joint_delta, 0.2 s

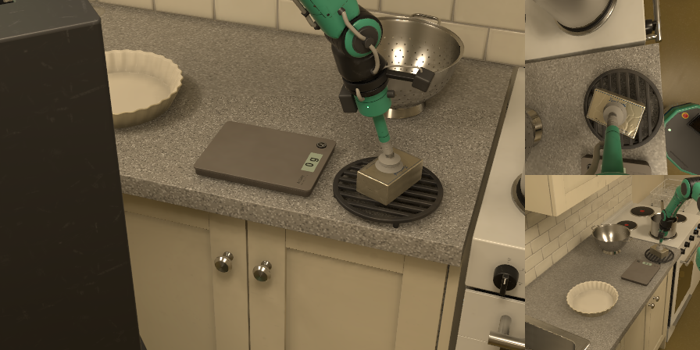R joints 90 66 9 68 0 19 -134, 59 -616 56, 0 -32 -95, -70 67 -23, 40. Torso joints 937. Camera -917 58 857, 75 -34 -57, -42 -91 -1

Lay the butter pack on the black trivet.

R482431523570498456503500
